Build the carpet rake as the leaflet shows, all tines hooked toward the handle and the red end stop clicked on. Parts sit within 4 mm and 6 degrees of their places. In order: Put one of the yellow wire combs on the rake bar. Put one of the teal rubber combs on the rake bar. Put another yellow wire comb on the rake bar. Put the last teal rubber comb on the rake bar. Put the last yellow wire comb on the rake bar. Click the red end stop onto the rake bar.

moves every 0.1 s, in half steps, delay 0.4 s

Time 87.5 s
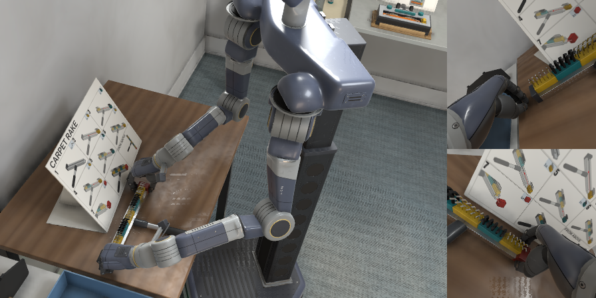C544 R459802513500600499402500518030t511524624i524569625m506569625r489543556l478541551e530755573 L445802437471596506594529481000t515458624i523449625m506450625r490459560l478459555e557752451

hold
Rt502515497i499492499m500493498
Rt501500500i501500500m500499500
Rt500499500i500502500m500501500
R502500501t500498500i500503500m500503500
Rt500497500i499504500m500504500
Rt502492500i500507500m500508500r500499502l500499502
Rt503493500i500506500m500506500r501497503l501497503
Rt504496500i500504500r500498506l501498505
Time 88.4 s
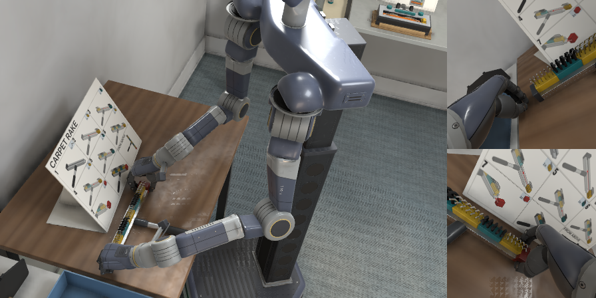C544 R459802513500600500402500518034t510522624i525571626m506570625r489543556l478541551e531755574 L445802437471596506594529481000t515458624i524449625m506450625r490459560l478459555e557752451

Rr500499504
Rl500500503
R503484507r500501504 L500484500
R504458516t501500500l500500502 L500456496
